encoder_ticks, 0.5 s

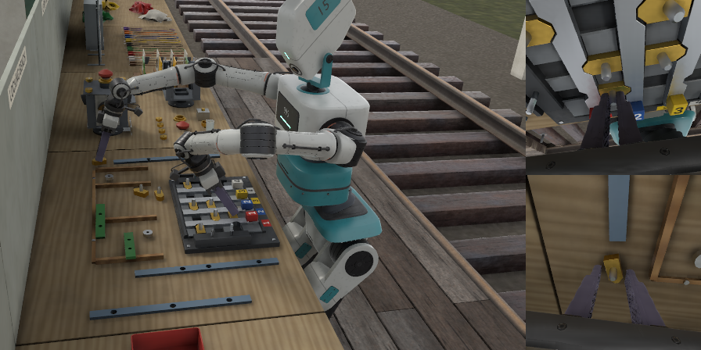R joints 97 31 -117 41 -73 63 14, 697 -382 34, 30 -3 -95, 11 99 0, 38. L joints 106 21 -119 94 134 -84 55, 325 97 51, -55 3 -84, -5 -100 0, 11. Torso joints 283. Base. Camera 729 1620 953, -27 -85 -44, -96 27 7
3146,2403,720,2511,1222,2760,2207,38,3259,2289,695,3122,3576,1092,2678,11,283,0,0,2048

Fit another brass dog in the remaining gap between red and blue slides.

3146,2402,720,2511,1222,2760,2207,0,3259,2292,695,3124,3576,1095,2683,26,283,0,0,2048
